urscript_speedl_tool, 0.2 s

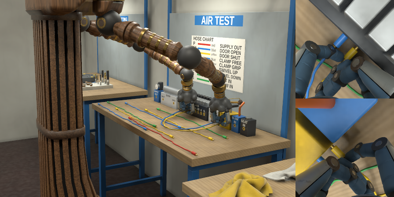R 423 598 2175, 15 97 21, -88 22 -42, 0, tips 0 35 115, 12 3 157, 0 -7 140, -12 2 158. L 260 598 2490, 8 92 38, 90 -23 38, 0, tips 0 -35 115, 12 -3 164, 0 7 139, -15 -1 165. Base. Camera 628, 0 20 98, 100 0 0

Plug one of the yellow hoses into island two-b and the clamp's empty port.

speedl(in_tool([0.000, 0.000, 0.000, 0.00, 0.00, 0.00]), a=5) # right
rq_move(255) # right
set_thumb([0.000, -0.003, -0.008]) # right
set_index([0.048, -0.005, 0.035]) # right
set_middle([0.000, 0.000, 0.000]) # right
set_ring([-0.050, -0.005, 0.036]) # right
speedl(in_tool([0.000, 0.000, 0.000, 0.00, 0.00, 0.00]), a=5) # left
rq_move(255) # left
set_thumb([0.000, 0.000, 0.000]) # left
set_index([0.000, 0.000, 0.000]) # left
set_middle([0.000, 0.000, 0.000]) # left
set_ring([0.000, 0.000, 0.000]) # left
set_base([0.000, 0.000, 0.00])
